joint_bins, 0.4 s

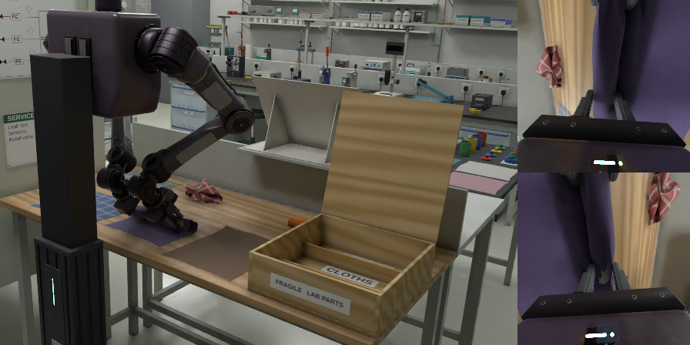R joints 54 8 -142 104 -32 -92 84, 246 -69 888, 71 0 -71, 71 0 71, 32. L joints 54 8 -143 103 -31 -91 84, 248 71 884, 70 0 -71, -71 0 -70, 39. Torso joints 942. Base. Camera -987 -1232 1544, 79 54 -28, 58 -82 4

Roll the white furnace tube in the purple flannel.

128 128 128 129 128 127 128 109 126 128 129 127 128 126 127 83 128 128 128 128
